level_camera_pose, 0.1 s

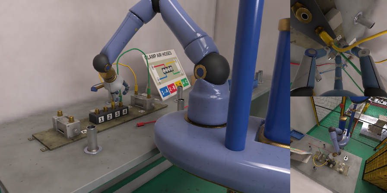R -124 314 1083, 17 70 69, 18 -71 68, 25, tips 0 -21 146, 18 10 145, -18 9 146. Base. Camera 428, 0 29 96, 100 1 0
R469578521517570569518429568025t500500500i500500500m500500500 B500500500

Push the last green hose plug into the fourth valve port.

R469577521518570569517429568039t500496501i505504501m494505501
